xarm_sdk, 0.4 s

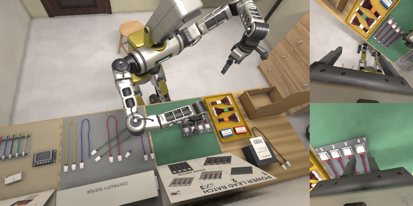R 438 -57 55, 0 0 -100, -42 -91 0, 34. L 367 226 305, 0 0 -100, 0 -100 0, 110. Base. Camera 544 -452 914, -33 34 -88, 60 79 8
right.set_servo_cartesian([437.9, -56.6, 54.6, 180.0, -0.2, -24.6])
right.set_gripper_position(262)
left.set_servo_cartesian([367.5, 226.0, 305.2, 180.0, 0.0, 0.0])
left.set_gripper_position(850)
base.move(0.0, 0.0, 0.0)

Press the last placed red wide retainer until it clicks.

right.set_servo_cartesian([420.0, -48.4, 121.7, 179.9, -0.2, -24.6])
right.set_gripper_position(540)
left.set_servo_cartesian([367.4, 226.1, 305.2, 180.0, -0.1, 0.0])
base.move(-0.1, 0.0, 0.0)
